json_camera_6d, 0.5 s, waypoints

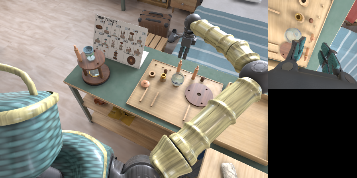R 319 -231 1155, 2 55 83, 42 -76 49, 52. Camera 1065, -2 -55 -84
{"arm": {"position": [0.319, -0.231, 1.155], "rotation": [-0.908, -0.340, 0.246, 0.419, -0.761, 0.495], "gripper": 0.052}}

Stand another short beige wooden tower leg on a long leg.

{"arm": {"position": [0.320, -0.176, 1.240], "rotation": [-0.907, -0.344, 0.245, 0.421, -0.763, 0.491], "gripper": 0.052}}
